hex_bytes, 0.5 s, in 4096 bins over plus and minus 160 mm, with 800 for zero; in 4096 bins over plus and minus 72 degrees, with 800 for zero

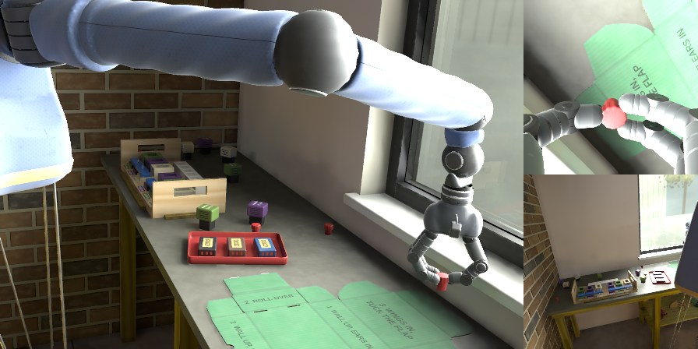R 406 532 1105, 1 100 0, -95 0 31, 14, tips 0 -19 157, 15 18 159, -15 19 160. Base. Camera 1518, 2 28 96, 100 -6 0

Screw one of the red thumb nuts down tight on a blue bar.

5E6BEF7DF8018025BBFFF8007D182880082381A80083181B800800800
